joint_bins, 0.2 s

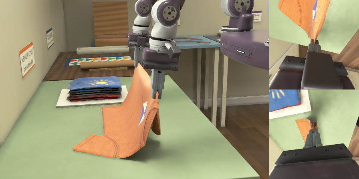R joints 3 19 35 95 0 23 -93, 459 -207 183, 12 0 -99, -99 0 -12, 4. L joints 5 30 16 107 0 20 -96, 462 224 185, 13 1 -99, -99 0 -13, 4. Torso joints 805. Base. Camera 620 1111 456, -11 -96 -27, -99 12 -3

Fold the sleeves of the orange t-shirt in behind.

128 111 126 140 127 131 130 0 129 111 126 140 126 130 129 6 128 128 128 128
